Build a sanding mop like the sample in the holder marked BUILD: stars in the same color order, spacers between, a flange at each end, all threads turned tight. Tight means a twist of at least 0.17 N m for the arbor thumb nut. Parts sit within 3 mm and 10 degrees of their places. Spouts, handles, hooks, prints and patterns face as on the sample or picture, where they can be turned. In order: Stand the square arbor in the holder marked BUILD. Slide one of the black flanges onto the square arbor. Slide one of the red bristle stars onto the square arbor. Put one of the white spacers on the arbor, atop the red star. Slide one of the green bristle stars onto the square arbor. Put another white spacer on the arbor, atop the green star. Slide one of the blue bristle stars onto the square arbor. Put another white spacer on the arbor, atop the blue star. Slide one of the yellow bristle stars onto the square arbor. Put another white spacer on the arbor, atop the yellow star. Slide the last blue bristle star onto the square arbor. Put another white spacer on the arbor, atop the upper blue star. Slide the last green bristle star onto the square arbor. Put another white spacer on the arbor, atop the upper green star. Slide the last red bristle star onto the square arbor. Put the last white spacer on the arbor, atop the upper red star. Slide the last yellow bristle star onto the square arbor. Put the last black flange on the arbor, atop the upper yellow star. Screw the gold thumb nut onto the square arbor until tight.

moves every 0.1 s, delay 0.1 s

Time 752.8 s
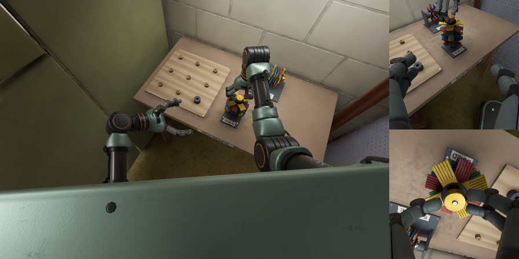C565 R548663365501600500400501494032t500475629i512524631m488524630e554613286 L487648334580547537538509408114t500566646i512436647m488435646e447624232 E496566

R500499500500444500500
R500499499500444500500t500506500i500495499m500496500
R499499499500444500500t500507500m500495500
R500499499500448500500i500495500
R500499499500468500500t500499500i500499500m500501500
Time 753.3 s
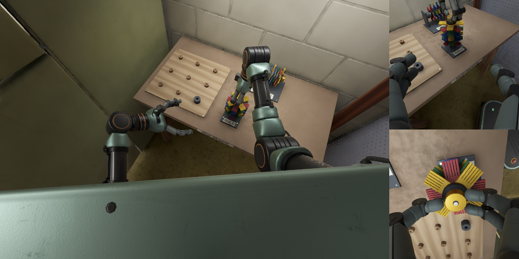C565 R548663365500600500445501417028t500477629i512522631m488523630e554613286 L487648334580547537538509408114t500566646i512436647m488435646e447624232 E496566

R500499499500488500500t500504497i500495498m500496498
Rt500511493i500489494m500490495
Rt500514492i500487493m500487494
Rt500510495i500490495m500491496
Rt500511495i500489495m500490496
R500498499501504500500
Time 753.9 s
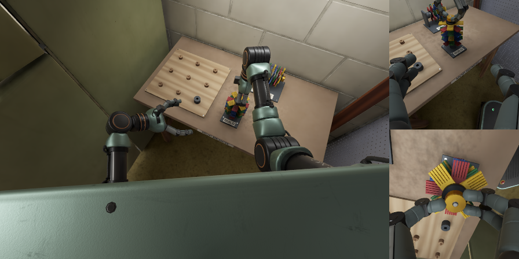C565 R548663365500600500481500402022t500481628i512520630m488519630e554613286 L487648334580547537538509408114t500566646i512436647m488435646e447624232 E496566

R500498499501523500500t500510495
R500499499500543500500i500490495
R500499499500552500500m500491496
R500499499500555500500t500509496i500490496
R500499499500555500500
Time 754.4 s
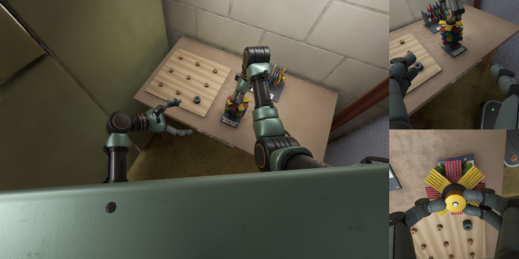C565 R548663365500600500434500425022t500481628i512520630m488519630e554613286 L487648334580547537538509408114t500566646i512436647m488435646e447624233 E496566

R500499499500555500500
R500499498500557500500
R500499498500557500500
R500499498500555500500
R500499499500556500500
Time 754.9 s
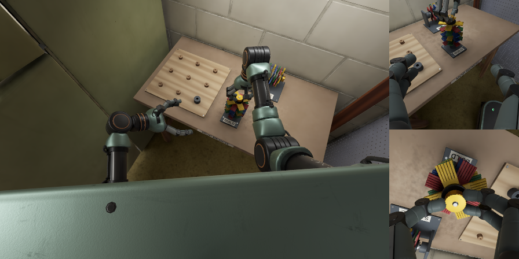C565 R548663365500600500402500518022t500481629i512519631m488519630e554613286 L487648334580547537538509408114t500566646i512436647m488435646e447624232 E496566

R500499499500556500500
R499499499500555500500
R499499499500555500500
R499499499500556500500m500492496
R500499499500556500500
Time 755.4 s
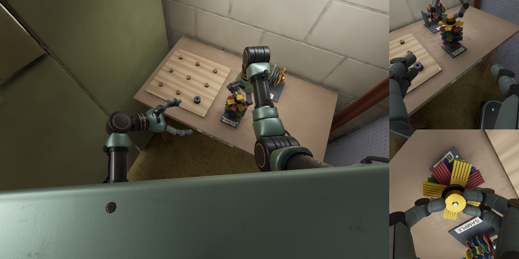C565 R548663364500600499464501593021t500481629i512519631m488519630e554613286 L487648334580547537538509408114t500566646i512436647m488435646e447624233 E496566

R500499499500556500500
R499499499500556500500
R499499499500556500500
R499499499500555500500
R500499499500555500500
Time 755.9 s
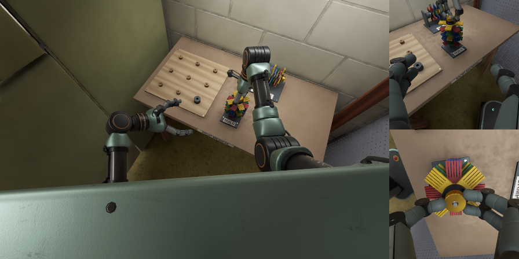C565 R548663365499600499562501578022t500481629i512519631m488519630e554613286 L487648334580547537538509408114t500566646i512436647m488435646e447624232 E496566

R500499499500556500500
R500499499500555500500t500508496i500491495
R500499499500555500500
R499499500500555500500
R499499500500556500500
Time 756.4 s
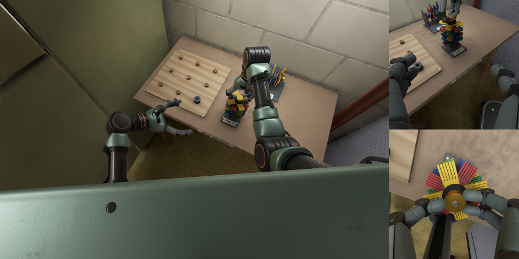C565 R548663365499600500599501488022t500481629i512519631m488519630e554613286 L487648334580547537538509408114t500566646i512436647m488435646e447624232 E496566

R500499500500556500500
R500499499501556500500
R501499499501552500500t500506497i500493496m500494497
R500499499500533500500t500502499i500497499m500498499
R500499500500506500500t500499500i500501500m500501500
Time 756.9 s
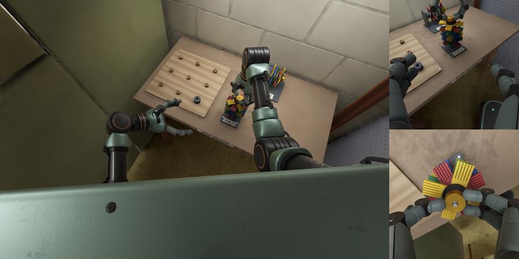C565 R548663365500600501551501414022t500481629i512519631m488519630e554613285 L487648334580547537538509408114t500566646i512436647m488435646e447624232 E496566

R500499500500478500500t500498500i500502500m500502500
R500499499500457500500t500497500i500504500m500504500
R500499498500448500500t500496500i500504500m500504500
R499499498500447500500t500497500
R500499498500446500500
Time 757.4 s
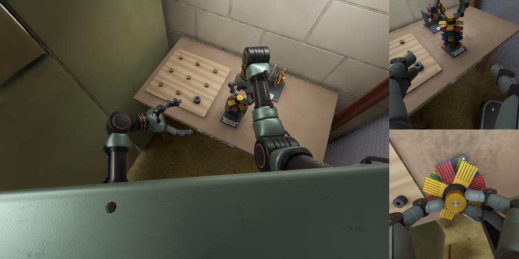C565 R548663365500600500576500435028t500477629i512523631m488523630e554613286 L487648334580547537538509408114t500566646i512436647m488435646e447624232 E496566

R500499498500446500500
R500499498500446500500t500499501
R500499498500447500500
R500499499500447500500
R500499499500445500500
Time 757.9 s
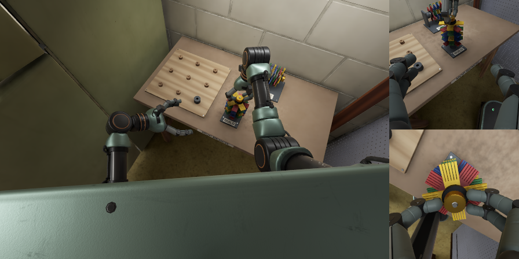C565 R548663364500600500596500529032t500475629i512524631m488524630e554613285 L487648334580547537538509408114t500566646i512436647m488435646e447624232 E496566

R500498499500446500500
R500499498500447500500t500505500i500495500m500496500
R500499498500447500500m500495500
R500499499500449500500t500505500i500495500
R501499499500469500500i500496500m500496500
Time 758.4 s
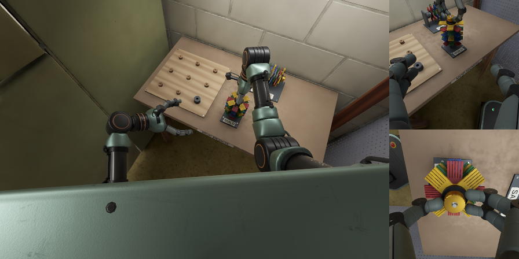C565 R548663364500600499527501596027t500478630i512522631m488522630e554613286 L487648334580547537538509408114t500566646i512436647m488435646e447624232 E496566

R500499499500488500500t500501498i500497498m500498499
R500499499t500507495i500493496m500493497
Rt500513491i500489494m500489494
hold
Rt500513493i500488495m500488495
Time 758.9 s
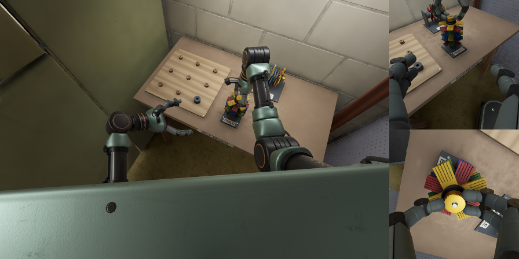C566 R548663364500600499499501600021t500480628i512518630m488519630e554613286 L487648334580547537538509408114t500566646i512436647m488435646e447624232 E496566

Rt500510496i500491497m500491497
Rt500509496i500492497
R500498498t500508497m500492497
Rt500507497i500493497m500493497
Rt500506497i500494497m500494497
Ri500495498
Rt500505497
Rm500495497
R500498499500511500500t500508496i500493497m500492496
R500498499500531500500t500511495i500491496m500490495
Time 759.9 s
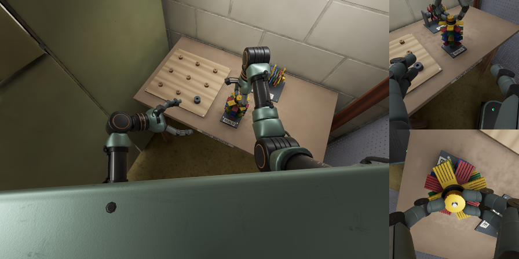C566 R548663364500600499499501600022t500480629i512518631m488519631e554613285 L487648334580547537538509408114t500566646i512436647m488435646e447624232 E496566

R500498499500545500500t500511494
R499499498500549500500t500513493i500489495m500488494
R500499498500549500500t500511495i500490496m500489495
R500499498500550501500
R500499499500551501500
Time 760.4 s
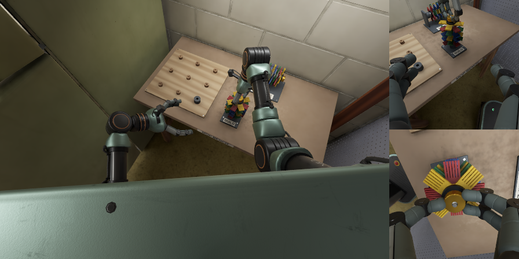C566 R548663364500600500560500580021t500480629i512518631m488519630e554613285 L487648334580547537538509408114t500566646i512436647m488435646e447624232 E496566

R500499499499550500500
R500499498499543500500
R499499498500530500500
R499499499500521500500
R499499499500518501500t500510495i500491496m500490495
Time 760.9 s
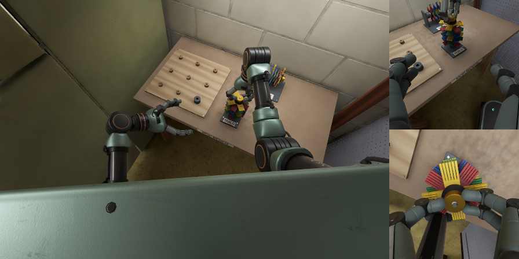C566 R548663364500600500600501506021t500480629i512518631m488519631e554613285 L487648334580547537538509408114t500566646i512436647m488435646e447624232 E496566

R500499499500517501500
R500499499500517500500
R500499499500518500500
R499499499500518501500
R500499499501518501500
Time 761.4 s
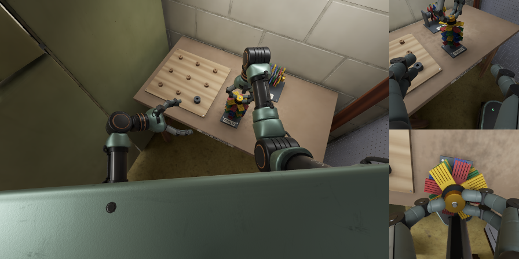C565 R548663364500600500595500470021t500480629i512518631m488519631e554613285 L487648334580547537538509408114t500566646i512436647m488435646e447624232 E496566

R500499499501518500500t500511495m500489495
R500499499500518500500t500512493i500489495m500488493
R499499499500518500500t500514493i500488495m500487493
R499499499500515500500t500514492i500488494m500486492
R499499498500511501500
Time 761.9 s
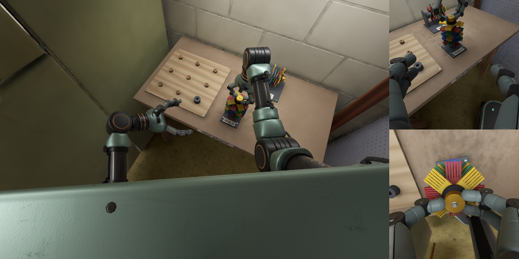C566 R548663364500600500580500440021t500480629i512518631m488519631e554613285 L487648334580547537538509408114t500566646i512436647m488435646e447624232 E496566

R500499498500508501500
R500499498500506500500
R500499499500499500500
hold
hold
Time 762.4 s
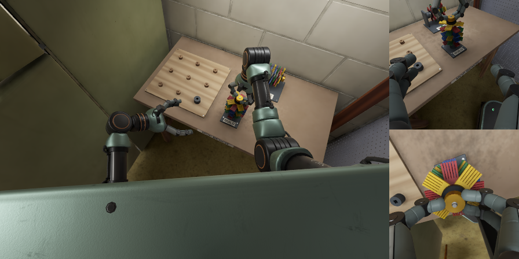C566 R548663364500600500573500432021t500480629i512518631m488519631e554613285 L487648334580547537538509408114t500566646i512436647m488435646e447624232 E496566

hold
hold
R499499499500495500500
R499499498500491500500t500511495i500491496m500490495
R499499499501492501500t500504499i500497499m500496499
R500499499501495501500t500499500i500501500m500501500
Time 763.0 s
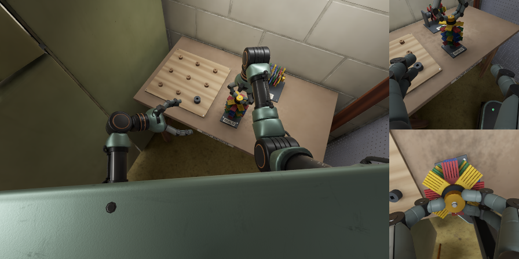C565 R548663364500600500579500438021t500480629i512518631m488519631e554613285 L487648334580547537538509408114t500566646i512436647m488435646e447624232 E496566

Rt500498500i500502500m500502500
R500498499t500496500i500503500m500504500
R500492499t500495500i500504500m500505500
R502485500t500493500i500508500m500507500
R509477506t500496500i500506500m500505500
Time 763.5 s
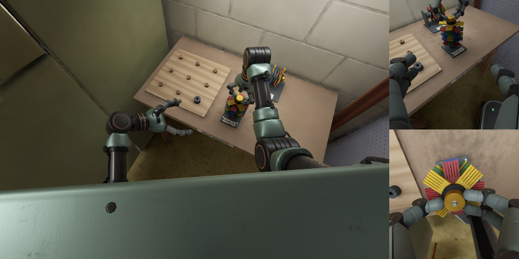C566 R548662364499600500581501442028t500476630i512521631m488522631e554613285 L487648334580547537538509408114t500566646i512436647m488435646e447624232 E496566

R517470511
R523467515
R523469515
R519475512
R512484506
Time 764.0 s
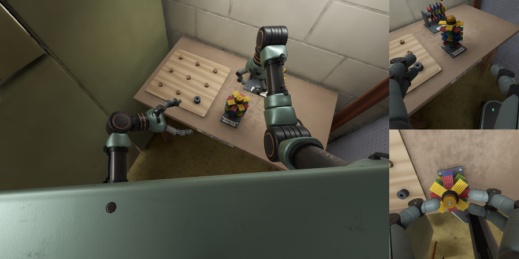C565 R557647371499600501581501442038t500472630i512527631m488527631e561608293 L487648334580547537538509408114t500566646i512436647m488435646e447624232 E496566

R505492502
hold
R499499499
hold
hold
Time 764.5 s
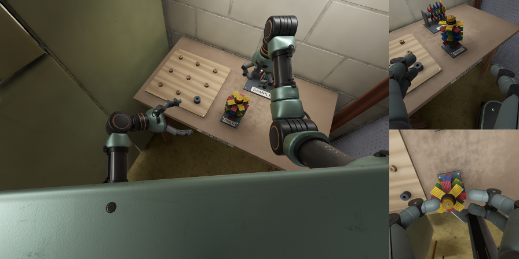C565 R560643373499600501581501442038t500472630i512527631m488527631e563606296 L487648334580547537538509408114t500566646i512436647m488435646e447624232 E496566

hold
hold
hold
hold
hold
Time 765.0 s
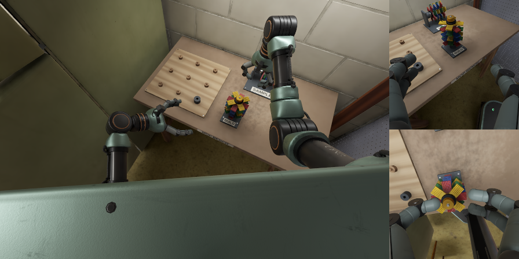C566 R560643373499600501581501442038t500472630i512527631m488527631e563606296 L487648334580547537538509408114t500566646i512436647m488435646e447624232 E496566

hold
hold
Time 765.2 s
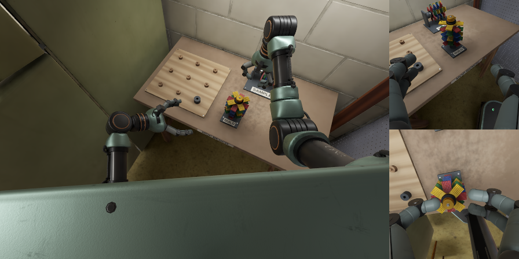C565 R560643373499600501581501442038t500472630i512527631m488527631e563606296 L487648334580547537538509408114t500566646i512436647m488435646e447624232 E496566

hold
hold
R500499499
done
